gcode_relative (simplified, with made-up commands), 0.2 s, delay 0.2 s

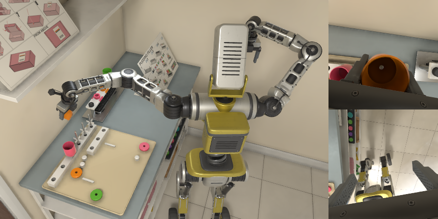R 366 -171 415, 0 0 -100, 0 -100 0, 110. L 171 769 219, 16 34 -93, 90 -43 0, 57. Base. Camera -861 308 1250, 72 -4 -70, -3 -100 2

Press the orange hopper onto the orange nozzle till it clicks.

T2 G91 G1 X45.3 Y-7.1 Z6.5 A0.0 B0.0 C-5.7 S47.3
